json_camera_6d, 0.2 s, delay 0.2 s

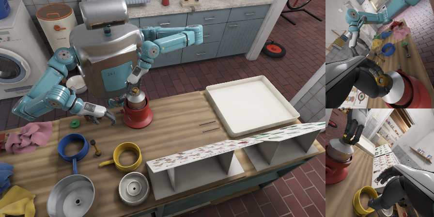R -261 62 842, 13 62 78, 99 -3 -14, 58, tips 15 11 124, 24 83 125, 6 84 126. L -142 -99 973, -3 61 79, 63 -60 49, 35, tips 16 -22 124, 24 -72 125, 6 -72 125. Base. Camera 1767, 4 -61 -79
{"right": {"position": [-0.261, 0.062, 0.842], "rotation": [0.068, -0.786, 0.615, 0.989, -0.027, -0.143], "gripper": 0.058, "thumb": [0.015, 0.011, 0.124], "index": [0.024, 0.083, 0.125], "middle": [0.006, 0.084, 0.126]}, "left": {"position": [-0.142, -0.099, 0.973], "rotation": [-0.778, -0.513, 0.362, 0.627, -0.603, 0.493], "gripper": 0.035, "thumb": [0.016, -0.022, 0.124], "index": [0.024, -0.072, 0.125], "middle": [0.006, -0.072, 0.125]}, "base": [0.000, 0.000, 0.000]}

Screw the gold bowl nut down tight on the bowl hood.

{"right": {"position": [-0.261, 0.062, 0.842], "rotation": [0.068, -0.785, 0.615, 0.989, -0.026, -0.143], "gripper": 0.059, "thumb": [0.015, 0.010, 0.124], "index": [0.024, 0.083, 0.125], "middle": [0.006, 0.084, 0.126]}, "left": {"position": [-0.143, -0.099, 0.973], "rotation": [-0.988, 0.093, -0.121, -0.148, -0.789, 0.597], "gripper": 0.037, "thumb": [0.015, -0.021, 0.124], "index": [0.024, -0.072, 0.125], "middle": [0.006, -0.072, 0.125]}, "base": [0.000, 0.000, 0.000]}
